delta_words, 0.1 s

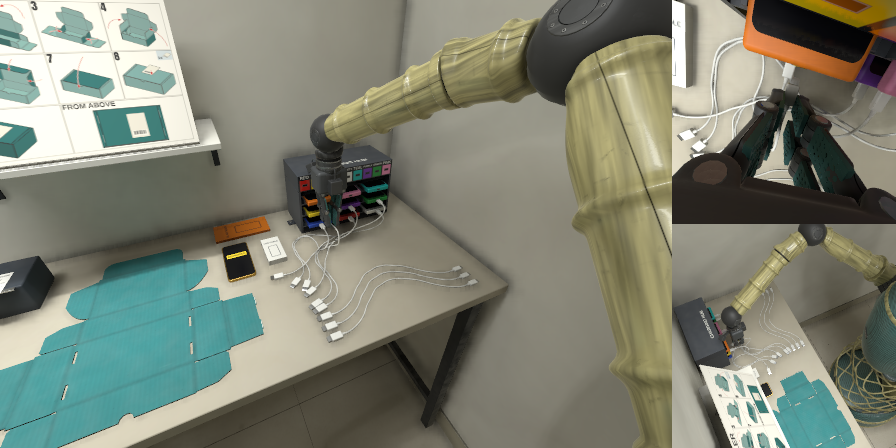R -17 443 688, 0 100 -1, 91 0 41, 11. Base. Camera 532, 0 56 83, 100 0 0

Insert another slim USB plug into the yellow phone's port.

R left 4 down 1 away 1 tipaway 0 close 11 B500500500
